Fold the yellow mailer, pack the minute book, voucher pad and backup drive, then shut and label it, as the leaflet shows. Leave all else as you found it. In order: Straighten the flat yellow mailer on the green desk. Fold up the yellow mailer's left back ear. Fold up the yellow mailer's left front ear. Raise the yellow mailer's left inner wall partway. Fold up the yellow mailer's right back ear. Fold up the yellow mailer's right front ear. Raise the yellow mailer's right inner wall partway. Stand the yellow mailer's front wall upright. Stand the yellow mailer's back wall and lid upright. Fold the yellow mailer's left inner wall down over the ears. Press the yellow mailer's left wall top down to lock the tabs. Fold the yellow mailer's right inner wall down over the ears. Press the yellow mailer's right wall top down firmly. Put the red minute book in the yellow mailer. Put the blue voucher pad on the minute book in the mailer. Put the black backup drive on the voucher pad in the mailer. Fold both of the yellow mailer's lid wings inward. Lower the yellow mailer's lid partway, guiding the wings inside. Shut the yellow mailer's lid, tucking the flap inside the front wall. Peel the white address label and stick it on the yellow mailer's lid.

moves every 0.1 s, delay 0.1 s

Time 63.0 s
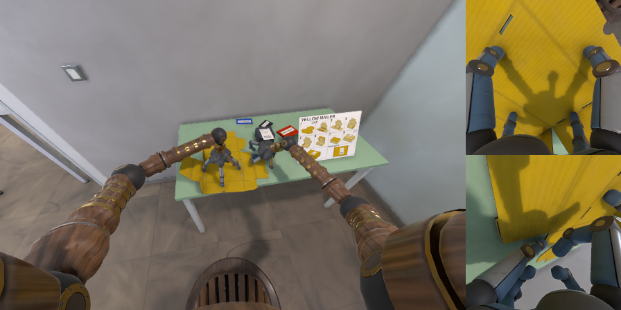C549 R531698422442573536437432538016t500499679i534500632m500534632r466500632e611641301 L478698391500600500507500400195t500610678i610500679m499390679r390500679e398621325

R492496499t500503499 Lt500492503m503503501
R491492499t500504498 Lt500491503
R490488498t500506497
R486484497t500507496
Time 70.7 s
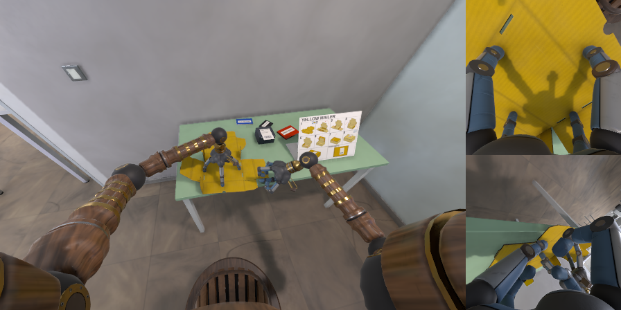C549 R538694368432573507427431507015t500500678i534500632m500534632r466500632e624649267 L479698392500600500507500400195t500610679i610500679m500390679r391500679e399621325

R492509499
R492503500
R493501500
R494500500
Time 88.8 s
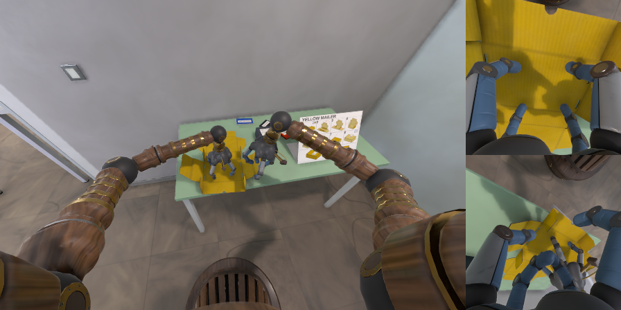C549 R524659369475597499404475508033t500465679i584500665m500518661r511500633e626613312 L478692388499600500447500415123t500572679i572500679m500429679r429500679e394613326

R500499499i505500502m500503504r506500492
Ri505500502m500503504r506500492
Ri505500501m500503504r506500492
Ri506500501m500504504r506500492
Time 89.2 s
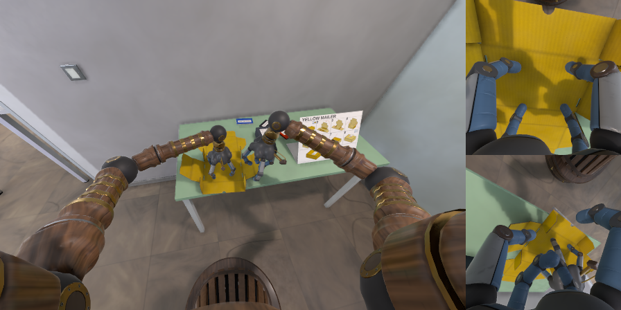C549 R524659369476597499403476507037t500465679i591500667m500522666r519500624e625613313 L478692388499600500445500416123t500572679i572500679m500429679r429500679e394613326

Ri506500501m500504504r505500492 Lt500518499
Ri505500501m500504504 Lt500520499
Ri505500501m500503504r502500497 Lt500526496
Ri505500501m500504504 Lt500526493
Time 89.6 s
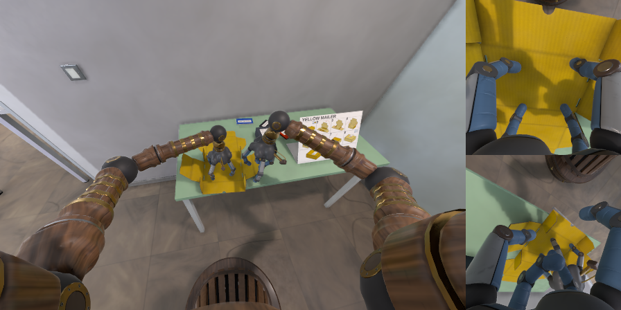C549 R524659369476597499403476507042t500465679i598500668m500527671r525500614e625613313 L478692388499600500446500416137t500586679i572500679m500429679r429500679e394613326

Ri506500500m500504504 Lt500526492
Ri506500500m500504504 Lt500519493
Ri506500500m500504503 Lt500513495
Ri506500500m500503502 Lt500510497
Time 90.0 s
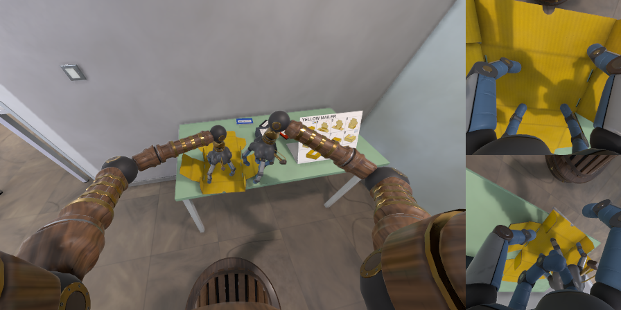C549 R524659369476597499403476507047t500465679i605500669m500532677r526500613e625613313 L478692388499600500446500416168t500617670i572500679m500429679r429500679e394613326

Ri506500500 Lt500508498
Ri506500500 Lt500507497
Ri506500500 Lt500508496
Ri506500499 Lt500508496
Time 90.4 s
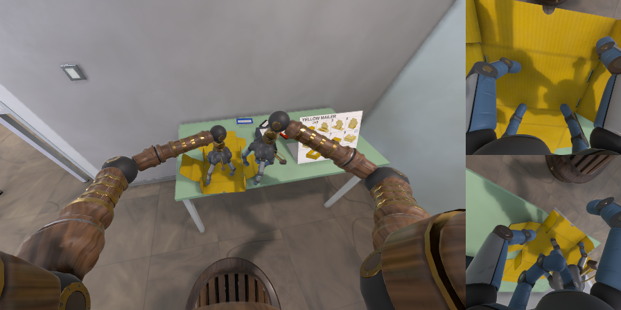C549 R524659369476597499403476507049t500465679i613500669m500535679r526500613e625613313 L478692388499600500446500416180t500629667i572500679m500429679r429500679e394613326

Ri506500499 Lt500507497
R498501498i506500499 L499499499499500500500t500506496
R496505495i506500499 L499498500496500499500t500507496
R493510492500499499500i506500498 L499497502492500498500t500507496
